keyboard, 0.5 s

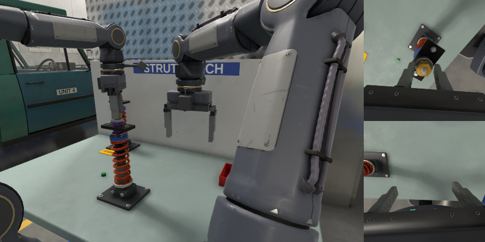R 19 196 561, 0 100 0, 95 0 -33, 110. L -204 157 657, 0 100 0, 4 0 -100, 38. Base. Camera 455, 0 27 96, 100 1 0

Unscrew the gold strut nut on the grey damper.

L> e59
